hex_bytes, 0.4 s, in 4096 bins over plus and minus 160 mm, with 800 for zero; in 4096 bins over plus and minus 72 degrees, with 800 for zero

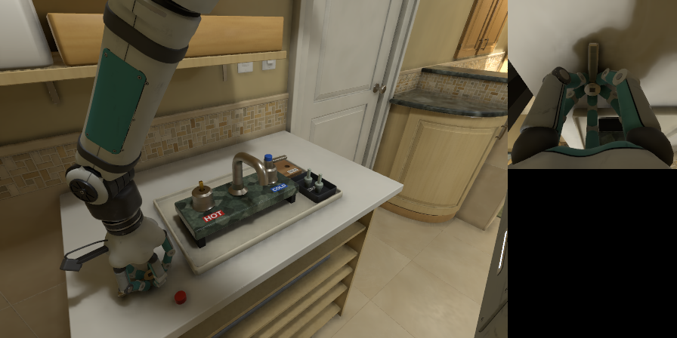R -209 450 336, 8 100 6, 32 -8 94, 20, tips 0 -21 146, 20 -5 146, 10 13 146, -10 13 146, -16 -6 147. Base. Camera 469, 0 51 86, 100 0 0

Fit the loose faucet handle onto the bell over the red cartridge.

8008057EE800800800F8280080080080080080080080080080980A80C800800800800800800
